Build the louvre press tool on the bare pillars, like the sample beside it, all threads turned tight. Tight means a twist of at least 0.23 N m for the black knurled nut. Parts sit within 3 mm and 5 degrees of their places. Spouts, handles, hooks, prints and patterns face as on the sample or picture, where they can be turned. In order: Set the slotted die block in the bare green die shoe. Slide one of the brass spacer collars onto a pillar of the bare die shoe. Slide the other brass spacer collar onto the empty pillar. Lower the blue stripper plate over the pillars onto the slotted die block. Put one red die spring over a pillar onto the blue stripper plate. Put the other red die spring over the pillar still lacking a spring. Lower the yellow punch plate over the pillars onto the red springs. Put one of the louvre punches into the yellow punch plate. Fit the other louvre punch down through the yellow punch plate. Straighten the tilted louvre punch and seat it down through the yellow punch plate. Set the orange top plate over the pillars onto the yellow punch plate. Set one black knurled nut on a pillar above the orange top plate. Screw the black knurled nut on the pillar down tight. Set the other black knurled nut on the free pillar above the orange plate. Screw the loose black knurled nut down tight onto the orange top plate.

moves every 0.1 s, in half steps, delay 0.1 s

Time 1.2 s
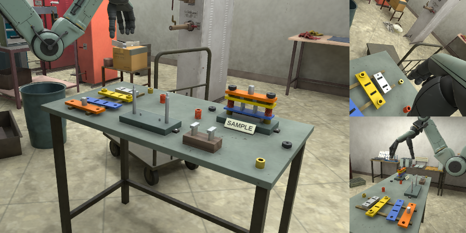C521 R444539592500600500520500598115t519487648i527625649m505626650r484626645e392544530

hold
B500500498
B499500494
B498500487
B497500481
B496500475
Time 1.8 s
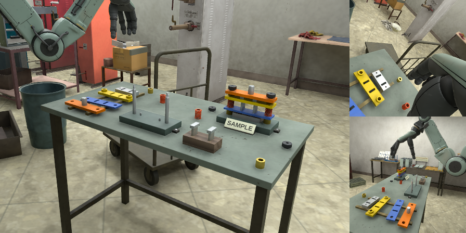C521 R446539588500600500523500597115t519487648i527625649m505626650r484626645e393544528

R501500498 B494500469
R501500498 B494500463
B493500458
B492500454
B491500450
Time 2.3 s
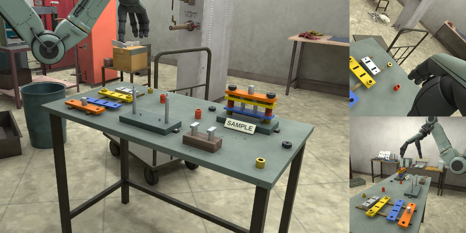C521 R459539570500600500536500593115t519487648i527625649m505626650r484626645e398544519

R501498498 B491500446
B491501442
B490501439
B489501437
B489501435
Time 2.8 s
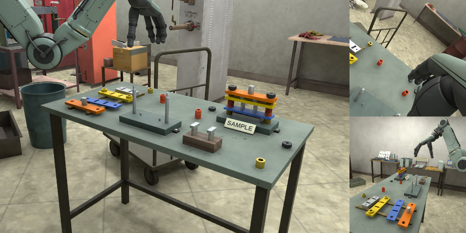C521 R474539536500600500555500583115t519487648i527625649m505626650r484626645e403544501

B489501433
B489501433
B488501434
B488501434
R498500500 B489501434
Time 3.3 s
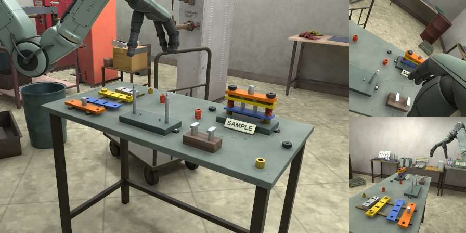C521 R482539494500600500575500566115t519487648i527625649m505626650r484626645e404544479

B490501436
B490501438
B490501441
B490501444
B491501448
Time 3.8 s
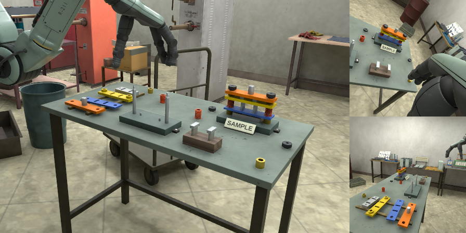C521 R479539455500600500589500546115t519487648i527625649m505626650r484626645e399544458

B492501452
B493501457
B494501462
B495501467
B495500472
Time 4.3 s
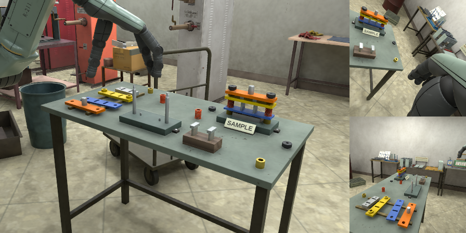C521 R471539428500600500595500530115t519487648i527625649m505626650r484626645e393544444

R499500503 B496500478
B497500484
R502500503 B499500489
hold
B506500499
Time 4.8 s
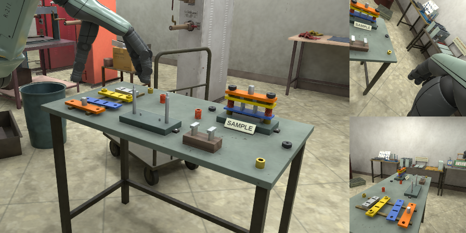C521 R467539418500600500597500523115t519487648i527625649m505626650r484626645e389544439

B515500500
B526500500
B536500499
B545500498
B550500498
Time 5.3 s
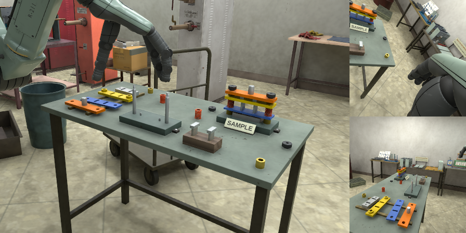C521 R482539423500600500597500524115t519487648i527625649m505626650r484626645e405544443

B554500498
B556500499
B556500499
B553500500
B548500500
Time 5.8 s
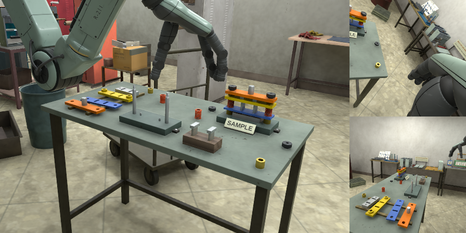C521 R510539429500600500597500524115t519487648i527625649m505626650r484626645e429544448

B542500500
B533500500
B523500501
B513500501
hold
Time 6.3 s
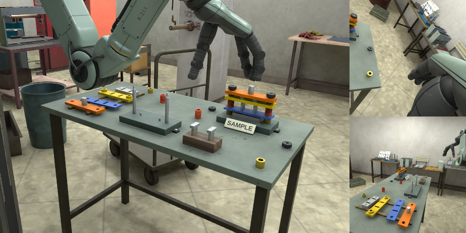C521 R528540434500600500597500524115t519487648i527625649m505626650r484626645e449544453

hold
hold
hold
hold
hold
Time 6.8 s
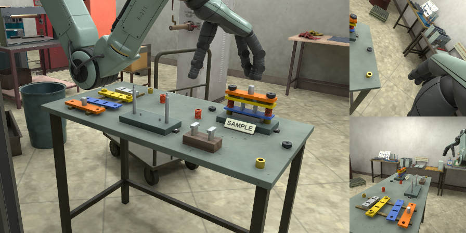C521 R528539434500600500597500524115t519487648i527625649m505626650r484626645e450544454

hold
hold
hold
hold
E505499
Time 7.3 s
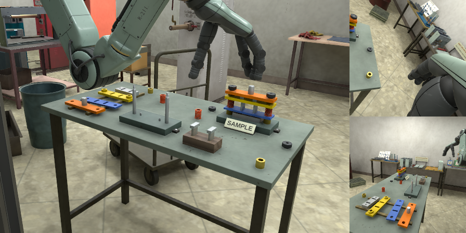C521 R528539434500600500597500524115t519487648i527625649m505626650r484626645e450544454

E523496
E551492
E583488
E612483
E634480
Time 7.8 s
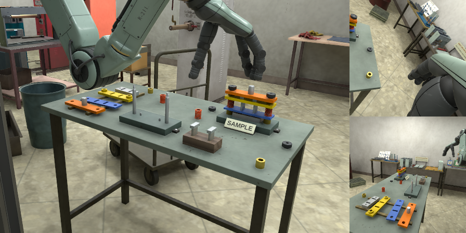C521 R528539434500600500597500524115t519487648i527625649m505626650r484626645e450544454

E647478
E651477
E644478
E628481
E603485
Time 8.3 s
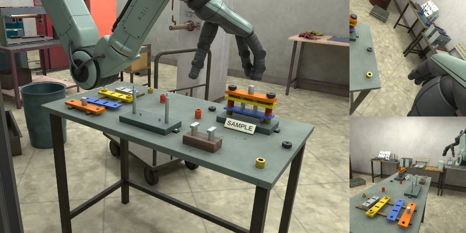C521 R528539434500600500597500524115t519487648i527625649m505626650r484626645e450544454

E571489
hold
hold
hold
hold
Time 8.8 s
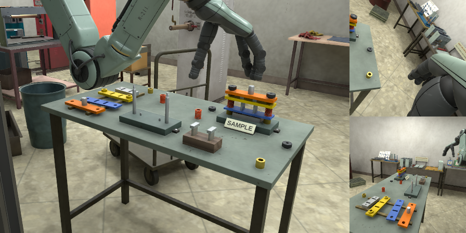C521 R528539434500600500597500524115t519487648i527625649m505626650r484626645e450544454

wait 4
Ri501500500r500494501
Ri502500500m501500500r500468498
Ri503500500m502500500r501430472
Rm503500500r503431442
Rr505460441
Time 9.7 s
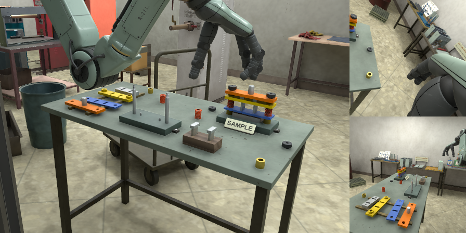C521 R528539434500600500597500524115t519487648i530625649m507626650r484558620e450544454

Rr503489464
hold
Rr500499494
R498504504t500503501i500495501m500497500
R493516515500498500500t500506501i500491501m500494500r500501497
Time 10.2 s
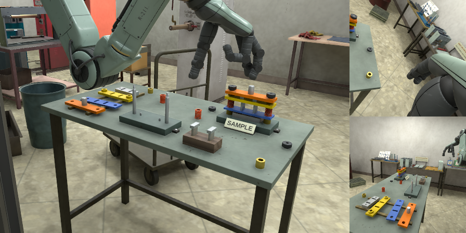C521 R528539434500600500597500524115t519487647i530625649m508626650r487548582e450544454

R487526535500496500500t500509501i500489500m500491500
R476532562500494500500t500510501i500489500m500489500
R467530581500492500500t500510500i500490500m500489500
R461524593500490500500t500511500i501490500m500489500
R460520597500490500500t500510500i500489500m500489500
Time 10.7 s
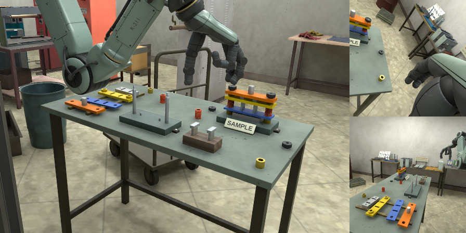C521 R522547449500600500596500529090t520501649i530608650m508611650r487548580e443550462

R461520598501492501500t500510500i500489500m500489500
R463518597501492501500t500510500i500495500m500489500
R461514598501490501500t500509500i500495500m500495500
R461514598503490500500t500502500i500496500m500495500
R461514598503490500500t500502500m500497500
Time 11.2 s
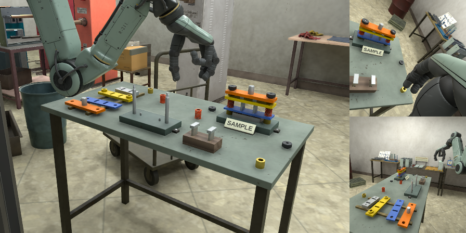C521 R511551477500600499593500537062t520516649i531596650m508597650r487548580e430556476

R460514597501490501500t500503500m500497500
R460514597500490500500t500499500m500499500
R461514598501492499500t500505499i500497499m500497499r500500499
R461512598503492500500t500500499i501500500m500499500r499500500
R460512597501490501500t500502500i500499500m500499500r499500500
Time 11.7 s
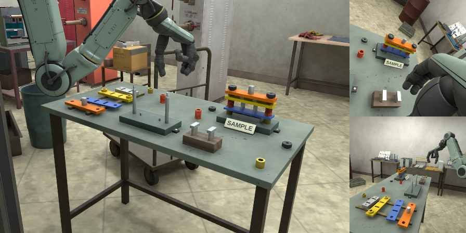C521 R500555504500600499589500545055t520518649i530592650m508593649r487549579e416559483

R461512595503490500500i500502500m500501500r500500501
R463512594503490500500i500501500m500501500
R464512593501492501500r501500500
R463514594501492501500
R463514597503490500500
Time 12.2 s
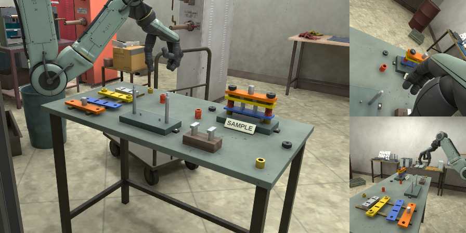C521 R489559531500600499585501553056t520519649i531593650m508594650r487549580e409559484

R461514598503490500500
R461514598503490500500
R463514600503490500500
R463514600501492501500
R463514600501492501500
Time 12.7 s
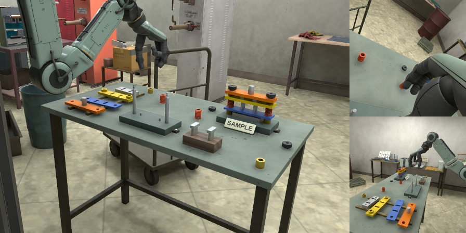C521 R478563558500600499580500560056t520519649i531593650m508594650r487548580e410559487

R463516600503490500500
R463516597503490500500
R463516597501490501500
R461518598501490501500
R463520600503492500500
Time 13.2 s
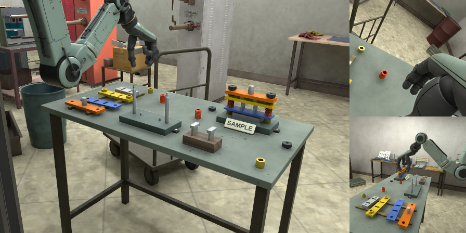C521 R467567586500600499574501567056t520519649i531593650m508594650r487548580e414558498

R464522598503492500500
R463522597501490501500
R463524597501490501500
R464526595503490500500
R464530595503490500500
